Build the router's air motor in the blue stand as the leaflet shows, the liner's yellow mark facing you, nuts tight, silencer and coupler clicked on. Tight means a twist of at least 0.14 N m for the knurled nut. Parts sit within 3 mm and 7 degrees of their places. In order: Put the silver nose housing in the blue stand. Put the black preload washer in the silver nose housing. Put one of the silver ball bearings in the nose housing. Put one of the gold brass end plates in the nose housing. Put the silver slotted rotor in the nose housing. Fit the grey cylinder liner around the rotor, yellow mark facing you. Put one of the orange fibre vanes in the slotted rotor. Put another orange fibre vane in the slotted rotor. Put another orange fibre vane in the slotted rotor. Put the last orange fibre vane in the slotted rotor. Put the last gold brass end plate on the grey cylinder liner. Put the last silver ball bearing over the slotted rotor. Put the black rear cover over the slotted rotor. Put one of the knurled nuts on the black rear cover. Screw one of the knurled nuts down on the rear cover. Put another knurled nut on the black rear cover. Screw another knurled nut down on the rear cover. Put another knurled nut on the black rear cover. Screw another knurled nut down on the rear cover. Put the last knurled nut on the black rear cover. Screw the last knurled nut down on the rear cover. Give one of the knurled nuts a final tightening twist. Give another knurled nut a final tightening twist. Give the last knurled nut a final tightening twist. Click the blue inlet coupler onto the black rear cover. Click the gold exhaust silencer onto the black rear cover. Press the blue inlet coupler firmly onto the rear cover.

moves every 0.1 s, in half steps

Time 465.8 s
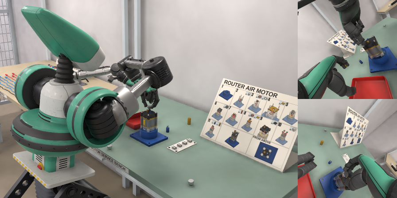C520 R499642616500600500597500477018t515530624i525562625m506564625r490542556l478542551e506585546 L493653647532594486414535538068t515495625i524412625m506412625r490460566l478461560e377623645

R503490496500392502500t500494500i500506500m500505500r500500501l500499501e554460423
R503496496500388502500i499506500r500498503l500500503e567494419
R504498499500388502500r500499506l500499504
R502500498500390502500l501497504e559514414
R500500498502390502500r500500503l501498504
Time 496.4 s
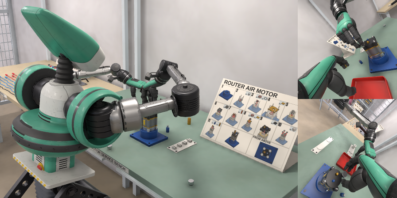C520 R500642616501600500426501567029t515525624i523569626m507569625r490540566l479539560e530602519 L493653647532594487414535538068t515495625i524412625m506412625r490460566l478461560e377623646

R500504502497390504500
R498504502500388502500
R498508500498396502500e428500596
R498506498498436502500
R498500498498478500500
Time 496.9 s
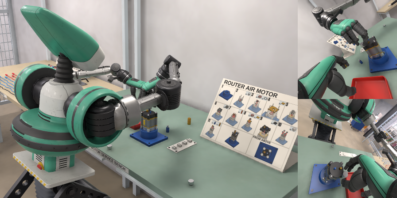C520 R500643616499600501401499484029t515525624i523569626m507569625r490540566l479539560e516604542 L493653647532594486414535538068t515495625i524412625m506412625r490460566l478461560e377622645

hold
hold
R500502500t500502500i500497500m500497500
R500504502t500504500i500494500m500495500
Rm500495500
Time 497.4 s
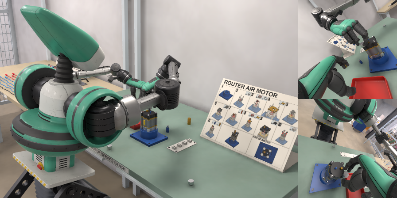C520 R500644616500600500401500483025t515527624i524566626m507567625r490540566l479539560e515605543 L493653647532594486414535538068t515495625i524412625m506412625r490460566l478461560e377622645

Rt500504500i500494500m500495500
Rt500504500i500495500m500495500
R500500498500506500500i500499500m500495500
R502500498500546498500t500503500m500500499
R502500498500588498500t501504499i499495499m500497499e563502414
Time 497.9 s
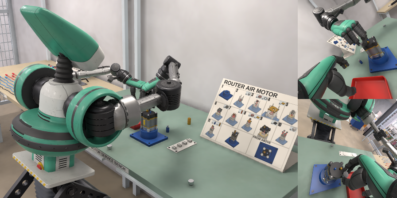C520 R500644616501600500400501497016t515531624i524562626m507562626r490540566l479539560e519605539 L493653647532594486414535538068t515495625i524412625m506412625r490460566l478461560e377622645

R503500496502608500500t501511497i499491497m499494497r500500497l500500498
R501498496502612500500t502517494i498487496m499489496e553482396
R500498498502612500500t502517494m499489495r500500497l501500497
R500498498502608500500r500500497l501500497e523452425
R500498498502600500500t503516495m500491496
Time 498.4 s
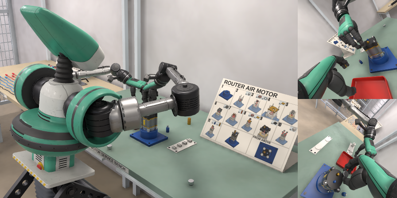C520 R500644616501600499445501583013t514533624i524561626m506561625r490540563l479539557e531599515 L493653647532594486414535538068t515495625i524412625m506412625r490460566l478461560e377622645

R500498498502594500500r500500497l500500498e496428469
R500498498502592498500t503515495r500501497l500500498
R500498498502590498500
R500498498500590498500t502514495m500493497r500501497l500501498
R500498500500598498500l500501498
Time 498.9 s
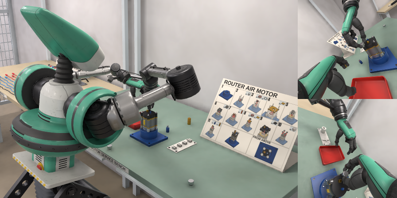C520 R500644616500600500527501596013t515533624i524561626m506561625r490541559l479540554e527582514 L493653647532594486414535538068t515495625i524412625m506412625r490460566l478461560e377622645

R500498500500606498500i498489496r500501498e455456563
R500498500500612498500l500501498
R498498502500612498500e439478586
R498500502500612498500t503516495r500501499l500501499
R498498502500612498500e435506583
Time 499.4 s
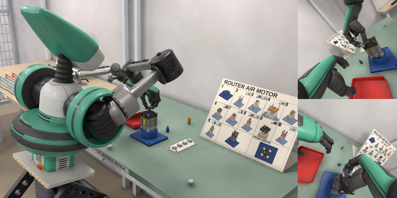C520 R499644616499600500597500526013t514532624i525560625m507560625r490542556l478541551e512576534 L493653647532594486414535538068t515495625i524412625m506412625r490460566l478461560e377622645

R496498501500610498500t504517494m499493497r500501499
R496498501500606498500e458554571
R496498501500568500500
R498500500500526502500
hold
